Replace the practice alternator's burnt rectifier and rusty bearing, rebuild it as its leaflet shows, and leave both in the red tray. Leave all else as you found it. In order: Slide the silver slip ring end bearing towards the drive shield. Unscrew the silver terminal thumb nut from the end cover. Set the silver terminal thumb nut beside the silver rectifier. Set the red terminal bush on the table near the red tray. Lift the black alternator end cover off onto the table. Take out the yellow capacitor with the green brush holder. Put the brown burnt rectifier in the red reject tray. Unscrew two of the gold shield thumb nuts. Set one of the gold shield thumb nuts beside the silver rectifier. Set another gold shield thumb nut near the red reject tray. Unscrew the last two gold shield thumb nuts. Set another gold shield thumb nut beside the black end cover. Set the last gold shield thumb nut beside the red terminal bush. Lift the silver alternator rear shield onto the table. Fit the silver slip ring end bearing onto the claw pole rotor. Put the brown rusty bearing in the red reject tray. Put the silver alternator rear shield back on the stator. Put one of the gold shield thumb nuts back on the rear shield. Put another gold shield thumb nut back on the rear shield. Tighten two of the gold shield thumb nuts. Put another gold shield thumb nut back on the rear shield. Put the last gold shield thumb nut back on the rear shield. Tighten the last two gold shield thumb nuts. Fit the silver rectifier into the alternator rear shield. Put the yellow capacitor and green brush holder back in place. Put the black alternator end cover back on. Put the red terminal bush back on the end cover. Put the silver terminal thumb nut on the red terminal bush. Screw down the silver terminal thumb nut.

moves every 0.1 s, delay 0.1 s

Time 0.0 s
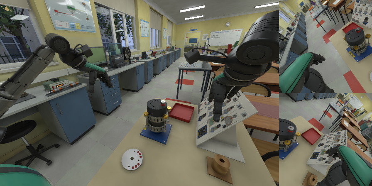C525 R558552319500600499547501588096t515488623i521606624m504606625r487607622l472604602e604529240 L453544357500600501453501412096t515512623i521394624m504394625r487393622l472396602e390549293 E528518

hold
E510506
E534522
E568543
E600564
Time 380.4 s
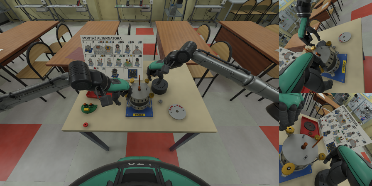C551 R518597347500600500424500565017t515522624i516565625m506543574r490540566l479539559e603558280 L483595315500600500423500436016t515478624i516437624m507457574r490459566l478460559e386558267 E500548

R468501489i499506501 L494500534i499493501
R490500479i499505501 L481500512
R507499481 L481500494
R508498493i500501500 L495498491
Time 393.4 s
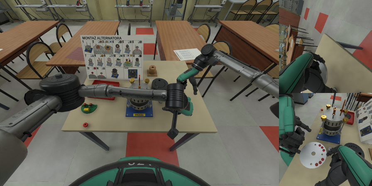C551 R561608334517587453404526513060t514496624i515598625m506544574r490540566l479539559e605556279 L540607309484587546403478509059t515504625i515403625m507457574r490459566l478460559e441560298 E500548

R490460497498503499500 L483462509500503499500e482480504
R487462498498503499500i504492502 L481462510501502499500e480481503
R483464499499503499500 L478463511501501499500
R478467500i505491502 L475466511
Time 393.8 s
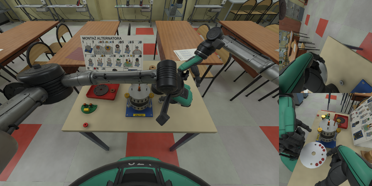C551 R556591334515586451406528520060t514496624i515599625m506544574r490540566l479539559e605551280 L534591311490588546403480516059t515504625i515403625m507457574r490459566l478460559e433553300 E500548

R474469501 L473469511
R471472502498498500500i505491501 L470472511501498500500
R468476502 L467475512i495507501
R465480503 L464479513
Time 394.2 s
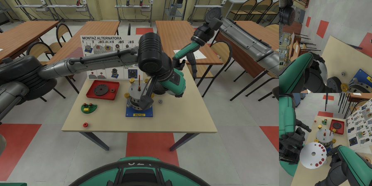C551 R546578336514586451407528522059t514496624i514597625m506544574r490540566l479539559e600547285 L523578314491588546404481519059t515504625i515402625m507457574r490459566l478460559e423547298 E500548

R463485504e477492517 L462484513i495508501
R462492504i506492502e476493516 L461491513i495509501
R460497504 L460496513i495510501
R460500504 L459500513
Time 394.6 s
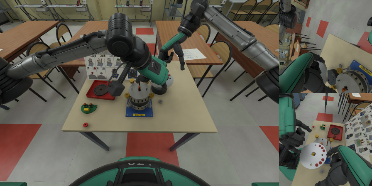C551 R531572340514586450407528522059t514496624i514597625m506544574r490540566l479539559e591544293 L508571317492588546404481519060t515504625i515401625m507457574r490459566l478460559e409545293 E500548

R460502504 L460501513
R463502503 L463501512
R469502501 L468500511i495510500
R482501499i506491503 L481500508
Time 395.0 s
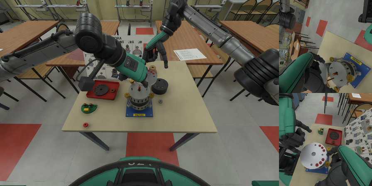C551 R514572343514586450407529522059t514496624i514598625m506544574r490540566l479539559e578544298 L492572320492588546404481519059t515504625i515402625m507457574r490459566l478460559e396546283 E500548

Ri506490503 L493499506
hold
hold
Li494507501
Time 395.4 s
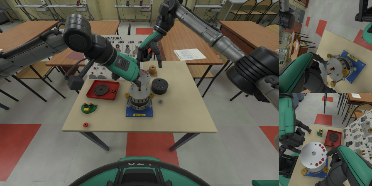C551 R510573344514586451407528523059t514496624i514598625m506544574r490540566l479539559e575543299 L487572321491589546404481519058t515504625i516405625m507457574r490459566l478460559e393546280 E500548

Ri507490502 Li494506501
R498500495
R498501495498496498500i507490502 L499501504501496498500i494508500
R498501496498496496500 L499502504501496496500
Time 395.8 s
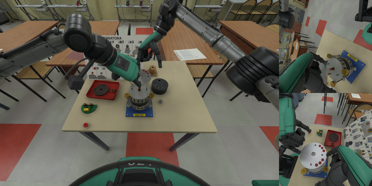C551 R510573344514586451407528523059t514496624i515596626m506544574r490540566l479539559e575543299 L487572321491589546404481519059t515504625i515402626m507457574r490459566l478460559e393545280 E500548

R497502496498496495500 L498503504501495495500
R497502496498496496500i506491501 L498503503501495495500
hold
R500500495499497499500i506492501
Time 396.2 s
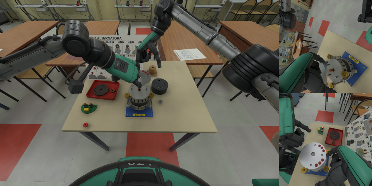C551 R509574344520584450408534521058t514496624i515596626m506544574r490540566l479539559e571542300 L487574321495589545402487517059t515504625i515403625m507457574r490459566l478460559e391547278 E500548

L499499505
Ri506492502
Ri506492502
R499500496
